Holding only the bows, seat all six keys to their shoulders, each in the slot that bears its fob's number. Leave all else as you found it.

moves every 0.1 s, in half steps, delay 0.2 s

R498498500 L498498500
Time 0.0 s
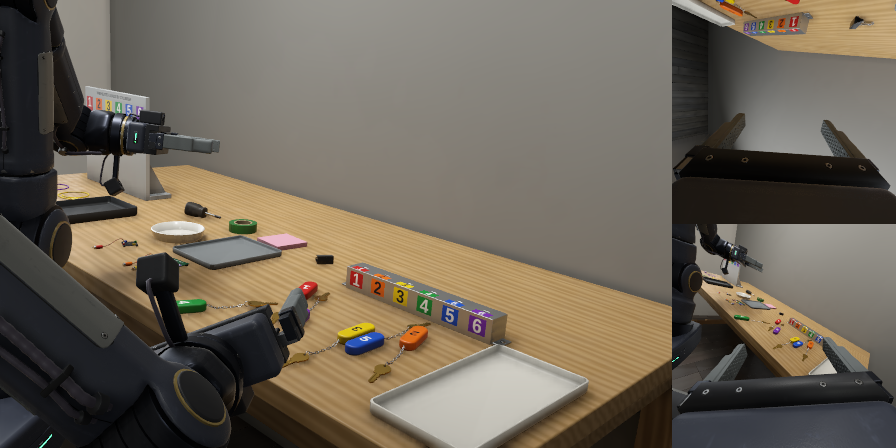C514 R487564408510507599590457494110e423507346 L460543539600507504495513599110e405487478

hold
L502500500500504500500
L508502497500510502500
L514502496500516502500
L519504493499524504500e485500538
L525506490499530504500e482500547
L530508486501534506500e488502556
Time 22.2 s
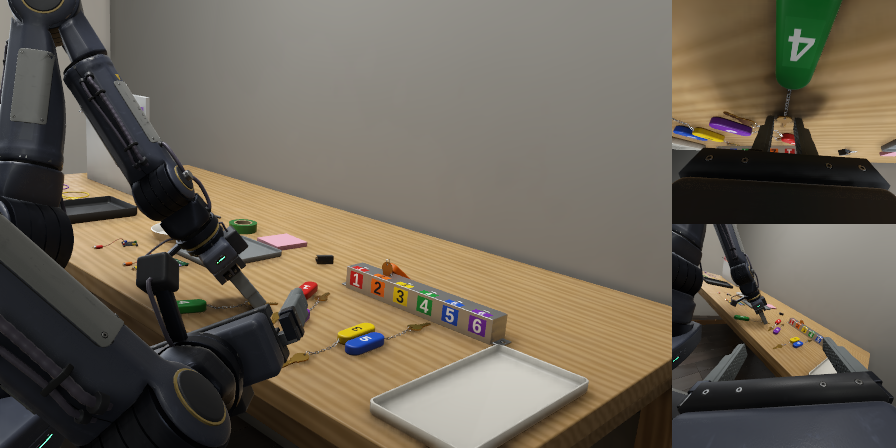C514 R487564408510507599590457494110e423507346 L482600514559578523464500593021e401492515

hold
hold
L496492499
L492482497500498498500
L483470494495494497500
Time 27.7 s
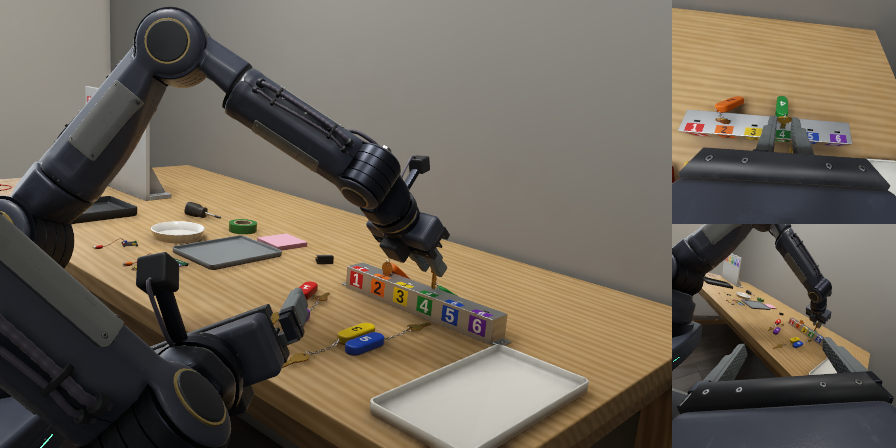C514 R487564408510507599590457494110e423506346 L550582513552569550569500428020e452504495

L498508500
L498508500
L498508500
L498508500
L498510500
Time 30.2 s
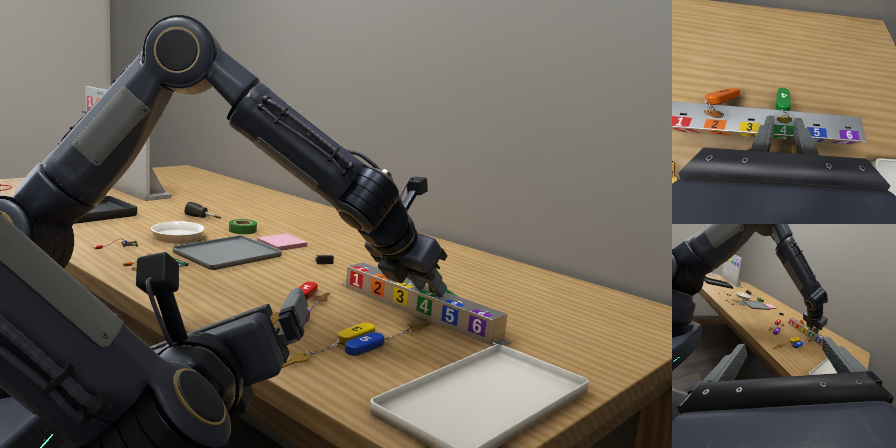C514 R487564408510507599590457494110e423506346 L550590513552569550569500428030e455506494

hold
hold
L495490497
L491482495
L485472492498500500500
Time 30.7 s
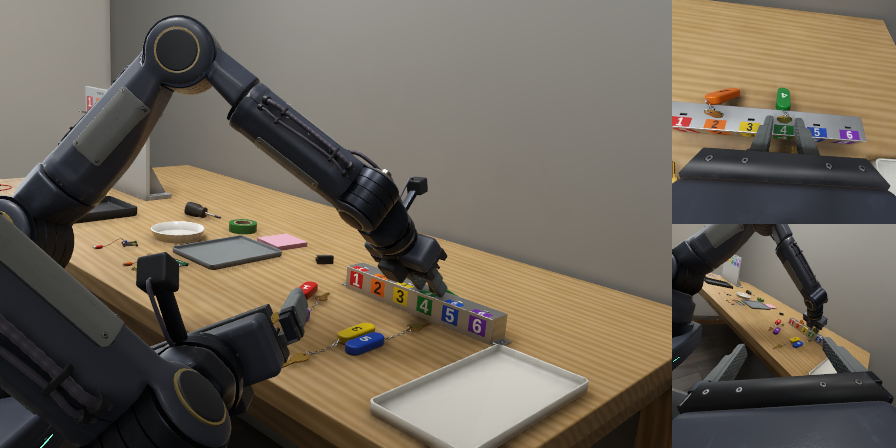C514 R487564408510507599590457494110e423506346 L550590513552569550569500428030e454505494

L476466487492498503500
L460464486479496509500
L443470486468494515500
L426476488457492522500
L415486488447490528500
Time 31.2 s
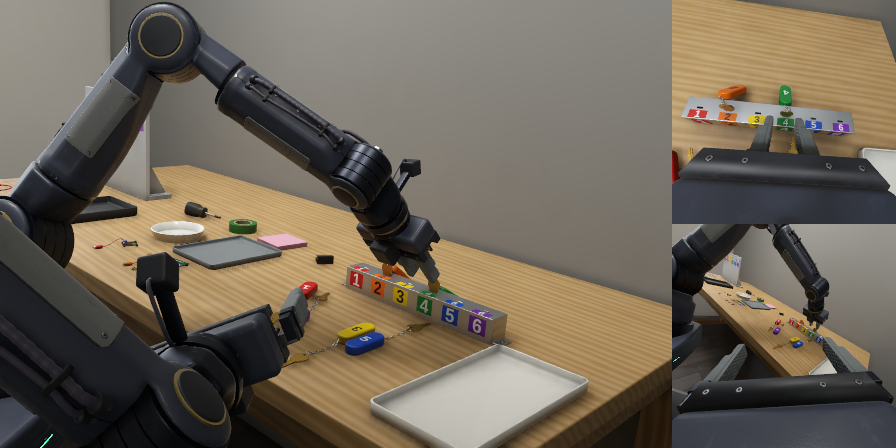C514 R487564407510507599590457494110e423506346 L543582510548576543571495429030e445500500

L411490488442486531500
L411492486440486535500
L411498484443486536500
L411506486443486536500
L411512488445486538500
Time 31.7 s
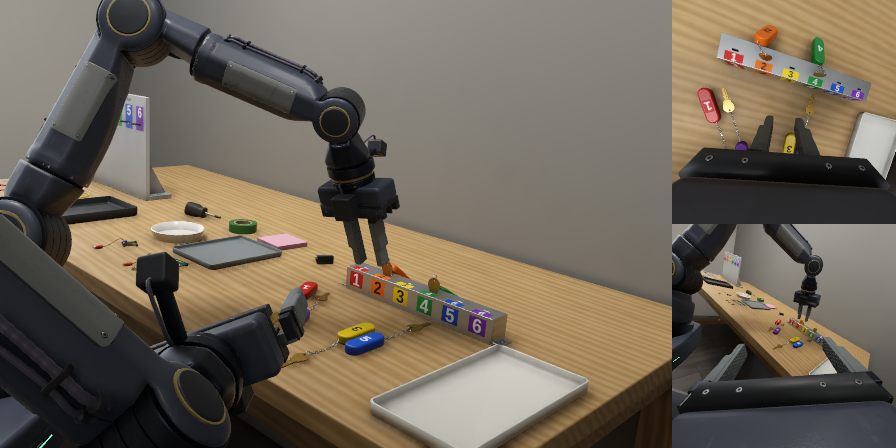C514 R487564408510507599590457494110e423506346 L521579506521598502581484444030e433497511

L413518488447486540500
L413522488448486544500
L422524491453488541500
L436530493462490534500
L451536495473494524500
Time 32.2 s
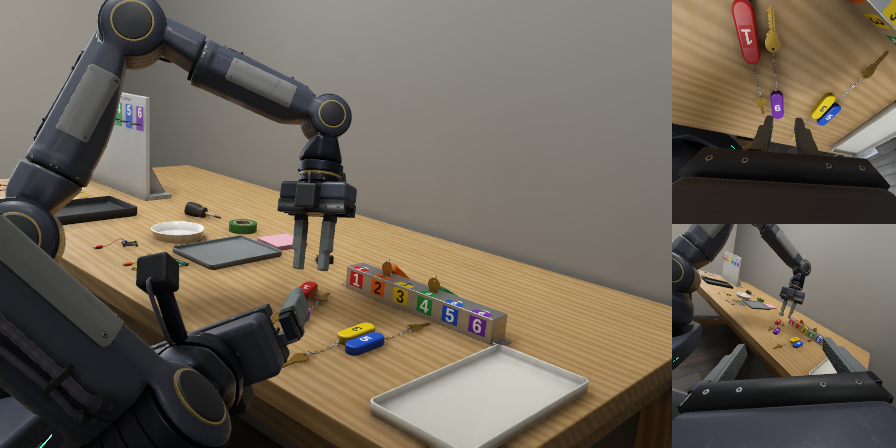C514 R487564408510507599590457494110e423506346 L498583503490589455592492462030e433500518

L471536498486498514500
L488534500495498507500
L496524501
L498514500
L498506498
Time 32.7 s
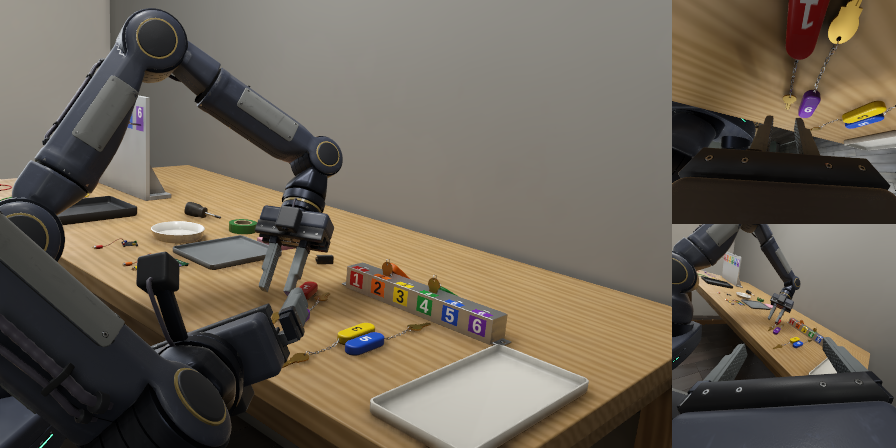C514 R487564408510507599590457494110e423506346 L489593502479577440594500467030e438505521

hold
hold
hold
hold
hold
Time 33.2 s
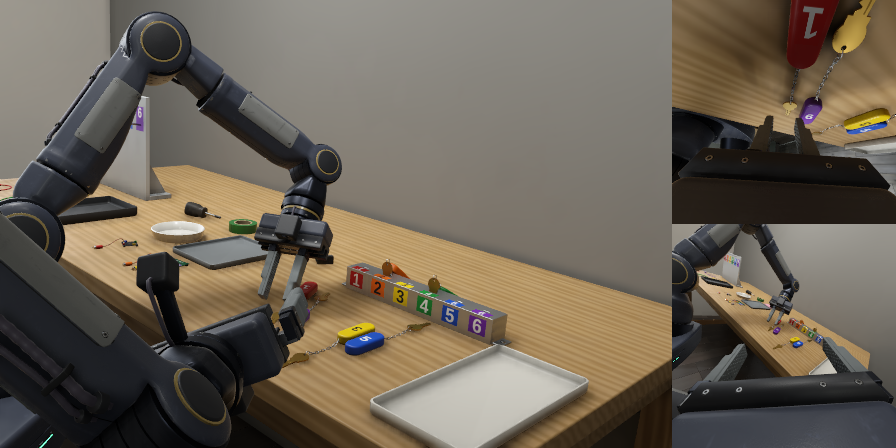C514 R487564408510507599590457494110e423506346 L489594502479577440594500467030e438505521

hold
hold
L498506498500496500500
L498514498500492500500
L496516501
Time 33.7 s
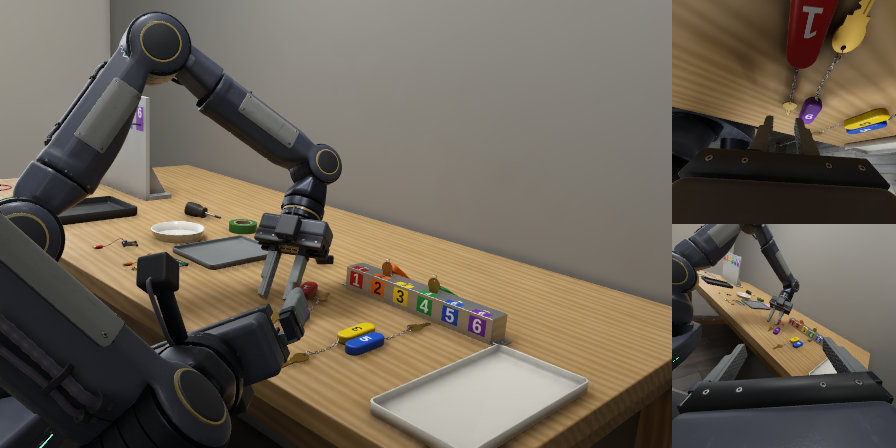C514 R487564408510507599590457494110e423506346 L489594502479577440594500467030e438505521

L498514500
L502510500
L504504499
L506500497
L507500495
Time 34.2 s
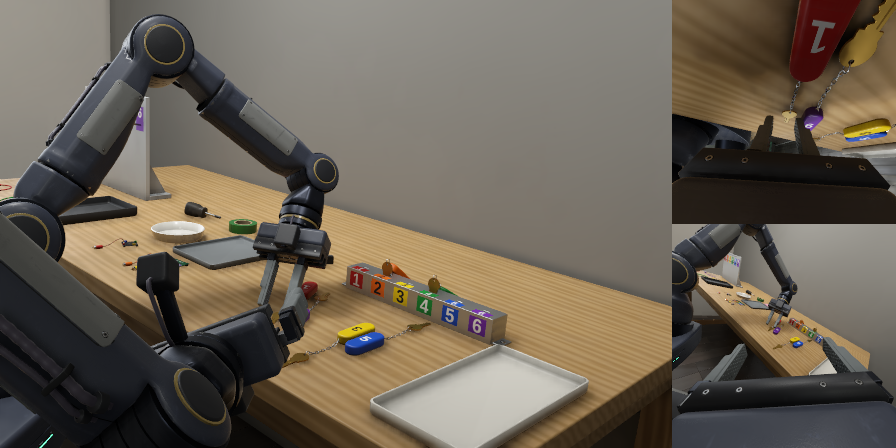C514 R487564408510507599590457494110e423506346 L489598502481577439595500470030e440506522

L507500495
L506502497
hold
L496504501
L494506501
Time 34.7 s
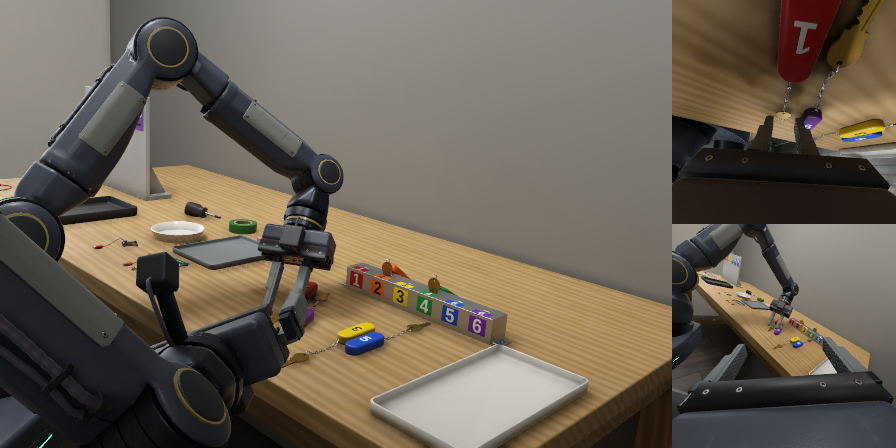C514 R487564408510507599590457494110e423506346 L491598501481577439595500470030e441507522

L496508501
L496508499
L496506501
hold
L498502500
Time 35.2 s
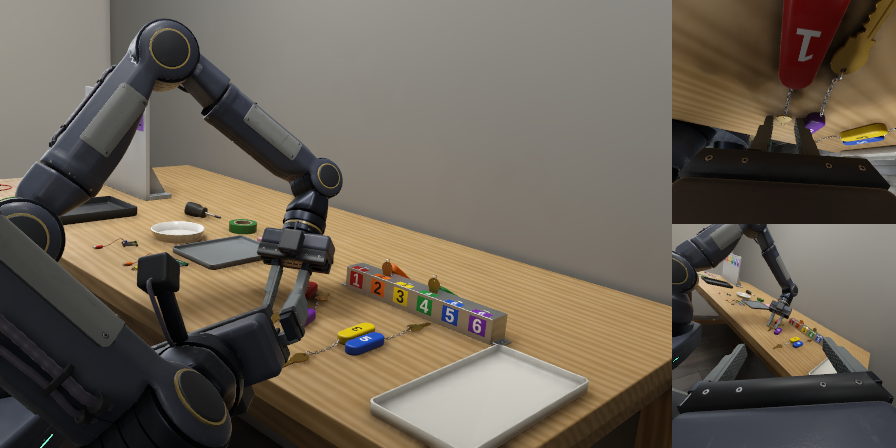C514 R487564408510507599590457494110e423506346 L490600501481577439595500470030e441507522

L498502500500500500470
hold
hold
hold
hold
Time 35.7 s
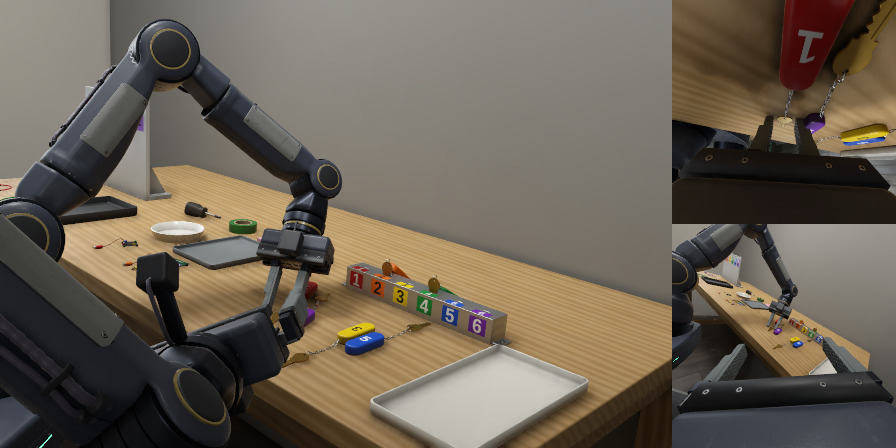C514 R487564408510507599590457494110e423507346 L490600501481577439595500470030e441507522

hold
hold
hold
L499496504
L501488508
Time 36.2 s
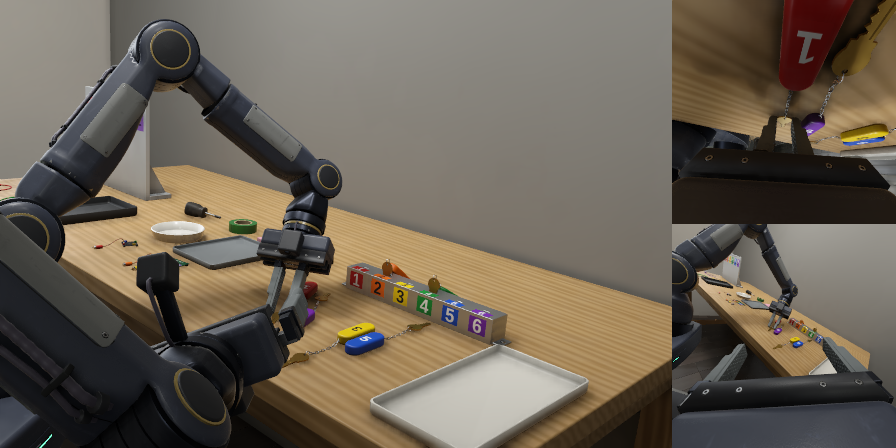C514 R487564408510507599590457494110e423507346 L491600501481577439595500470020e441507522

L505472518505500495500
L508460531510502488500
L514446544518506483500
L518434556527508476500
L521424566536510469500
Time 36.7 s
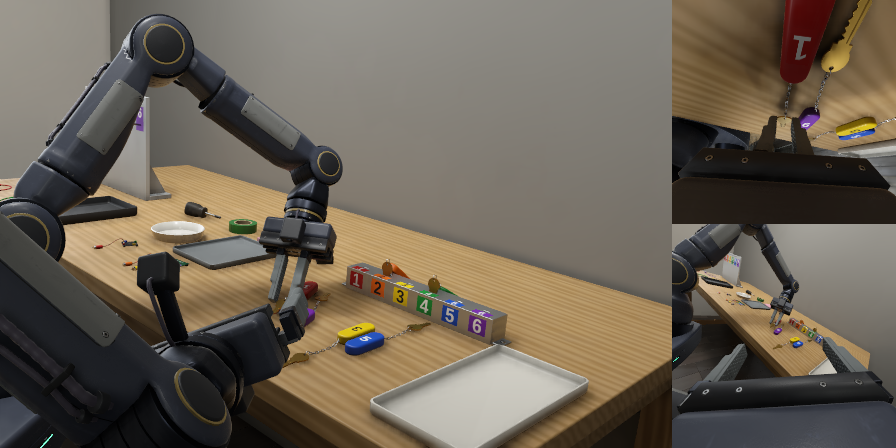C514 R487564408510507599590457494110e423506346 L492593507485581444595496469020e436503521

L525418573543512464500
L530416570549514463500
L536416566551514462500
L550418555553514462500
L563430544554514466500
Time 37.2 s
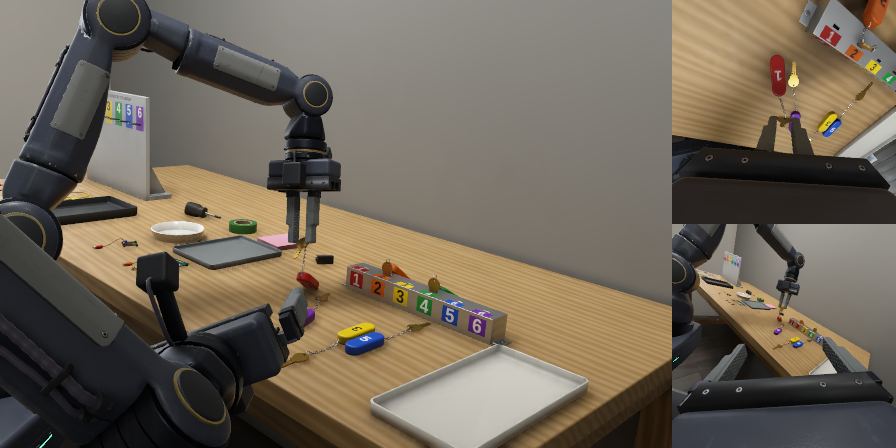C514 R487564408510507599590457494110e423507346 L500572526509598480587483454020e420495515

L581444541558514468500
L591458542558514468500
L592478548554514470500
L589498556551512475500
L579518559542508480500
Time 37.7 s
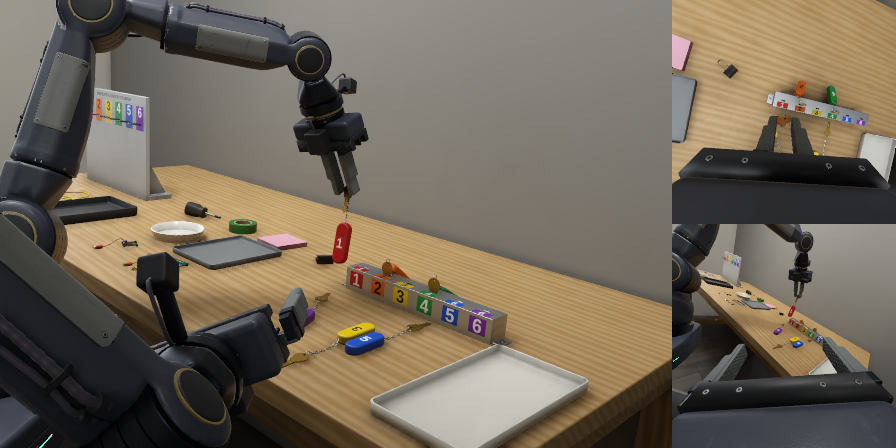C514 R487564408510507599590457494110e423507346 L520556539539588527574487434020e422494513

L571536559532506483500e558524508
L549550548521504491500
L531560534511502494500
L510558511
L486552490500500500500
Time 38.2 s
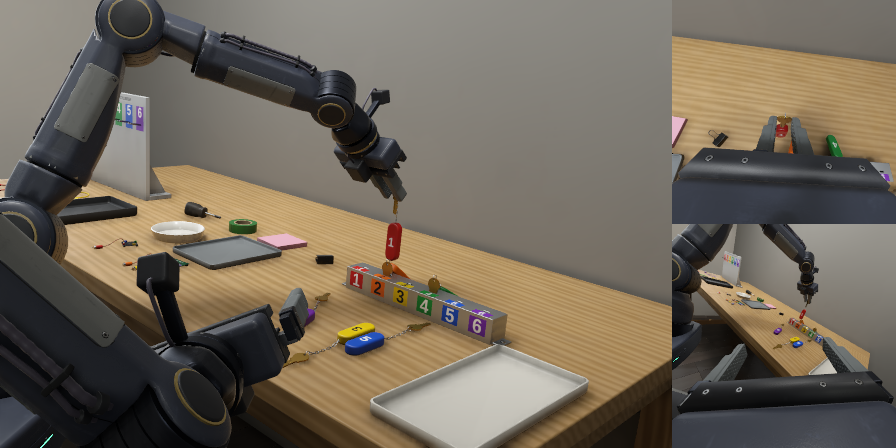C514 R487564408510507599590457494110e423506346 L539564553553570548569499427020e435499514

L463538469
L447528455
L445522451
L451518456
L463516467
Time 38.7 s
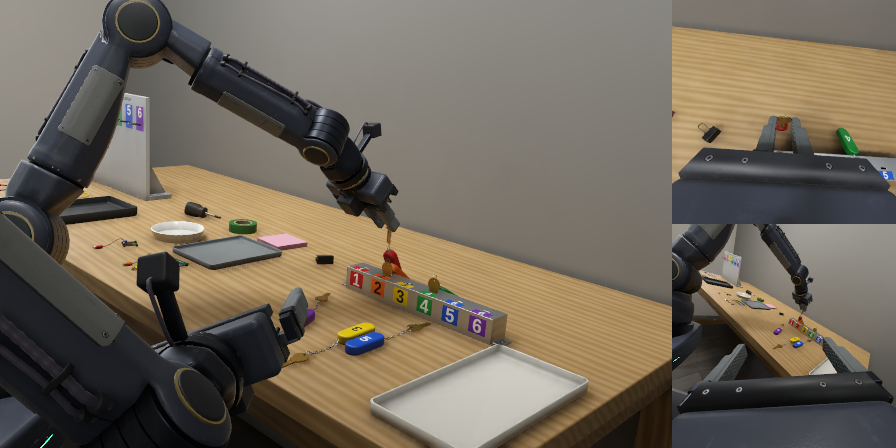C514 R487564408510507599590457494110e423506346 L532576547553569549568499427020e431497511

L473516478
L486514488
L493510497
L498508498
L498504498
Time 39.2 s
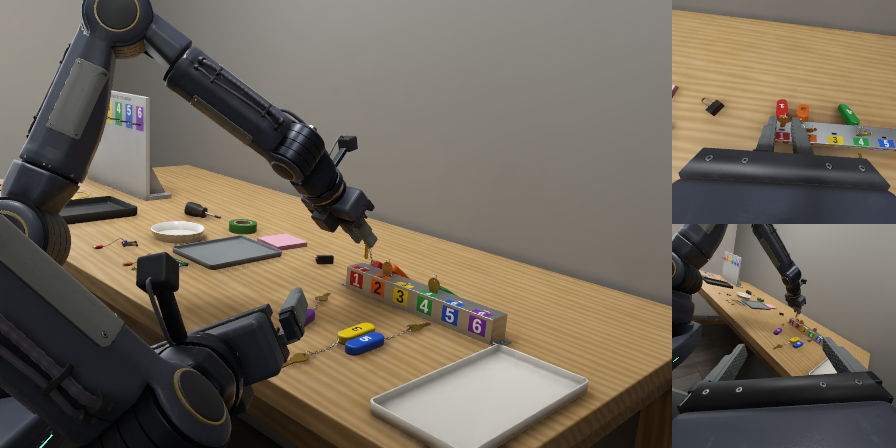C514 R487564408510507599590457494110e423507346 L525580540553569549568499427020e429495510

hold
hold
hold
L498500500
L498504502
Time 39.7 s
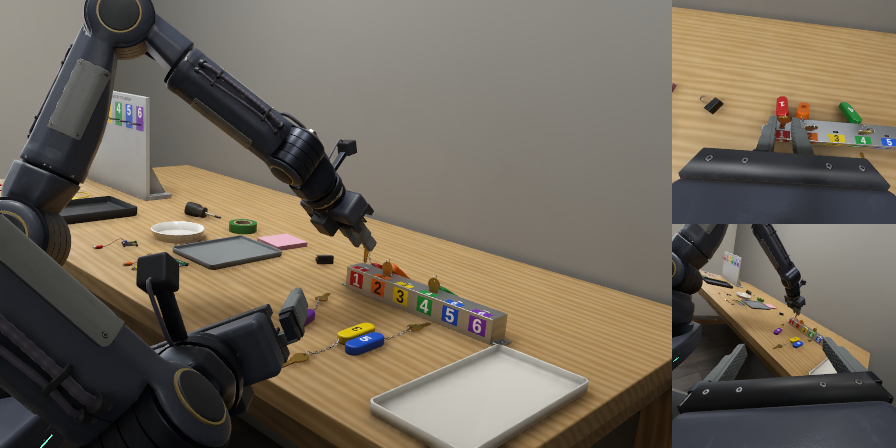C514 R487564408510507599590457494110e423507346 L525581540553570549569499427020e429496510

L498506502
L498508500
L498508500
L498508500
L498508500
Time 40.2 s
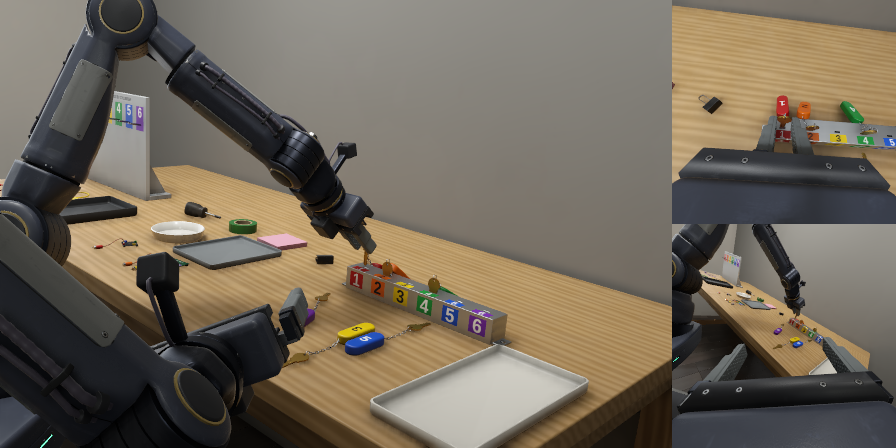C514 R487564408510507599590457494110e423507346 L525583540553570549569499427020e430496510

L498508500
L498510500
L498510500
L498510500
L498508500
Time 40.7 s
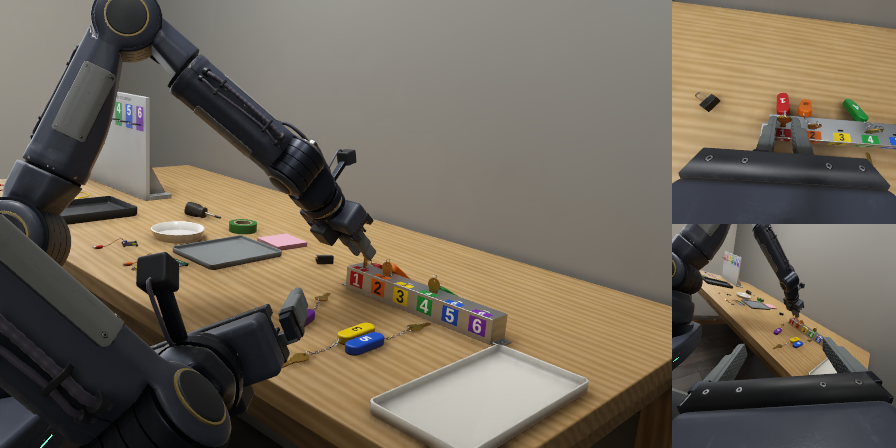C514 R487564408510507599590457494110e423507346 L525586541553569549569499427020e432497510

L498508500
L498510500
L498510500
L498508498
L498508498
